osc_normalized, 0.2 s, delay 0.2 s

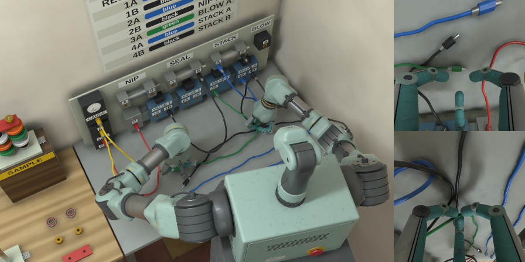R 542 -114 27, -4 22 -97, -93 34 12, 6, tips 0 -11 132, 11 6 134, -8 5 133. L 448 212 51, 13 4 -99, -59 80 -5, 42, tips 0 29 132, 25 -14 133, -25 -14 132. Base. Camera -428 312 1761, 50 -10 -86, -21 -98 -1

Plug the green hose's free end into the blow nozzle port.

[-0.002, 0.000, 0.001, 0.000, 0.000, 0.000, 1.00, 0.000, 0.014, -0.014, -0.021, -0.017, -0.021, 0.021, -0.012, -0.019, -0.015, -0.002, -0.061, -0.044, 0.072, -0.026, 0.41, 0.000, 0.000, 0.000, 0.000, 0.000, 0.000, 0.000, 0.000, 0.000, 0.000, 0.000, 0.000]
